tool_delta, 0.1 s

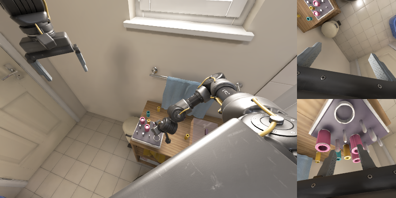R 50 716 349, -27 89 37, -81 0 -59, 48. L -297 241 337, 0 100 0, -88 0 -47, 110. Base. Camera 866, 0 76 65, 100 0 0

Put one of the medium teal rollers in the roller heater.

R548475483497503494500 L500499500 B500500500
